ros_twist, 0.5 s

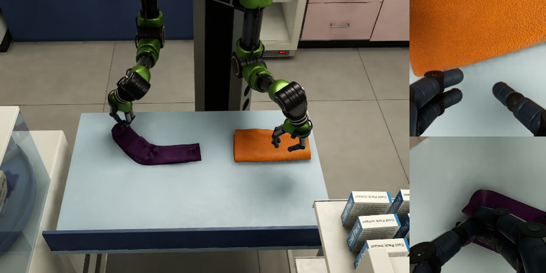R 421 -129 178, 1 -5 -100, -17 98 -6, 0, tips 0 -5 146, 12 5 147, -12 4 146. L 250 450 240, 0 -25 -97, -17 95 -25, 30, tips 0 24 146, 12 -23 147, -12 -23 147. Base. Camera 1238 735 1433, -56 -34 -76, -53 85 0

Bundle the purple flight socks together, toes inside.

right_twist: {linear: {x: 0.030, y: 0.128, z: 0.055}, angular: {x: -0.22, y: -0.09, z: 0.40}}
right_gripper: {position: 0.000}
right_thumb: {thumb_x: 0.000, thumb_y: 0.000, thumb_z: 0.000}
right_index: {index_x: 0.000, index_y: 0.000, index_z: 0.000}
right_middle: {middle_x: 0.000, middle_y: 0.000, middle_z: 0.000}
left_twist: {linear: {x: 0.000, y: 0.000, z: 0.000}, angular: {x: 0.00, y: 0.00, z: 0.00}}
left_gripper: {position: 0.030}
left_thumb: {thumb_x: 0.000, thumb_y: 0.000, thumb_z: 0.000}
left_index: {index_x: 0.000, index_y: 0.000, index_z: 0.000}
left_middle: {middle_x: 0.000, middle_y: 0.000, middle_z: 0.000}
cmd_vel: {linear: {x: 0.000, y: 0.000}, angular: {z: 0.000}}
